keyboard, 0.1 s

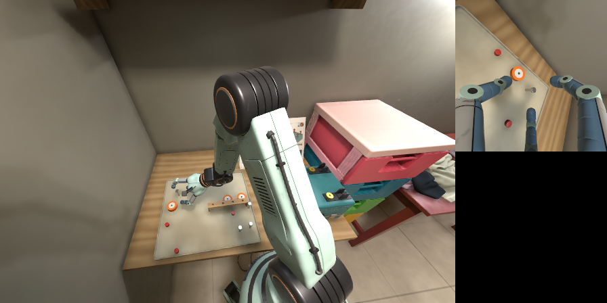R -208 613 375, -75 65 6, -21 -33 92, 72, tips 0 -44 147, 38 22 147, -38 22 147. Base. Camera 757, 0 69 72, 100 0 0

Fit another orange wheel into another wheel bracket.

> a14 f16 s3 i1 j1 x1
